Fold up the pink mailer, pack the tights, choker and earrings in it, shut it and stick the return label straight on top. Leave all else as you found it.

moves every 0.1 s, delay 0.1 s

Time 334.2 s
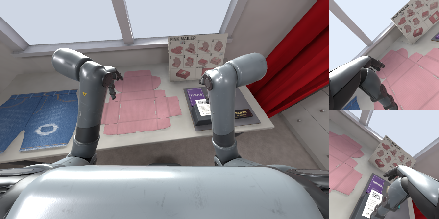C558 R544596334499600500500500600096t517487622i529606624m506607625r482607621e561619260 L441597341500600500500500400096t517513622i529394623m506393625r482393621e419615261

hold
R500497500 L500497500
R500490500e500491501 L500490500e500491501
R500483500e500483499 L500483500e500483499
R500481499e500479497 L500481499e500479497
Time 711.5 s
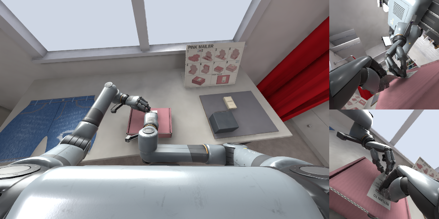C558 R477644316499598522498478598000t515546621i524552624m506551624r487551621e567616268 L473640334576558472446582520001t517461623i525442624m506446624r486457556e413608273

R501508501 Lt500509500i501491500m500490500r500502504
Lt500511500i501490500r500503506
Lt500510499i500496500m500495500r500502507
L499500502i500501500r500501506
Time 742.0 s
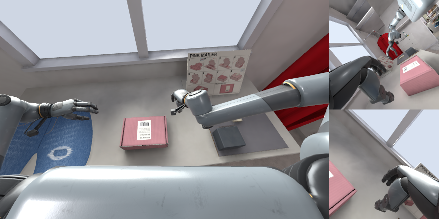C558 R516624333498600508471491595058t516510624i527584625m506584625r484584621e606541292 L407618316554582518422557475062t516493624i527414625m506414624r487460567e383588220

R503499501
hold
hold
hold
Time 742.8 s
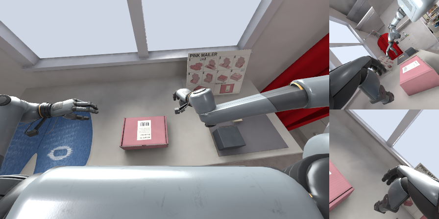C558 R518624334498600508469492595062t516508624i527586625m506586625r484586621e608540289 L408618316554582518422557475062t516493624i527414625m506414624r487460567e383588220

hold
hold
hold
hold
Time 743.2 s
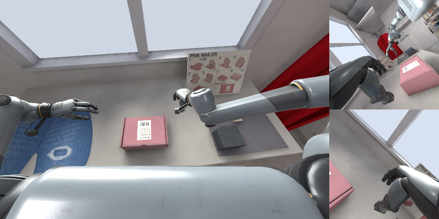C558 R518624334498600508469492595062t516508624i527586625m506586625r484586621e608540289 L408618316554582518422557475062t516493624i527414625m506414624r487460567e383588219

done
